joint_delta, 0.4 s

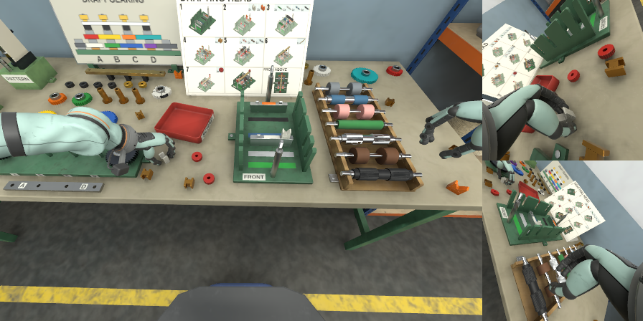R joints 20 70 32 129 124 -116 51, 414 -350 189, 1 0 -100, 91 42 1, 22, tips 13 22 104, 18 57 105, 3 56 105. L joints 96 82 -102 117 80 -30 31, 508 216 14, 0 0 -100, -73 68 0, 24, tips 12 -21 104, 18 -57 105, 4 -58 105. Torso joints 160. Base. Head 0 42. Camera 198 0 460, 56 0 -83, 0 -100 0

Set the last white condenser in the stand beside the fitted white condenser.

R500500500500500500500499t500500500m500500500 L500500500501499499501490t500495500i500506500m500505500 E500499
